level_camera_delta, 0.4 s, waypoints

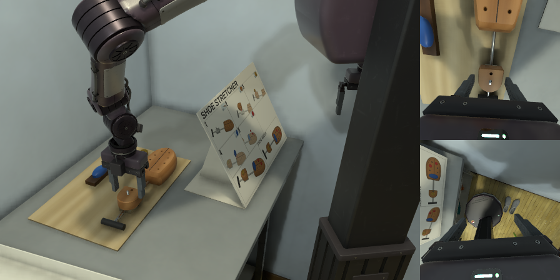R 441 515 1013, 1 100 0, 100 -1 -4, 110. L -206 670 832, 0 100 0, 94 0 -35, 69. Camera 734, 1 52 85, 100 -2 0

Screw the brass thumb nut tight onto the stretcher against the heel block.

R500500499 L500476551500453500474
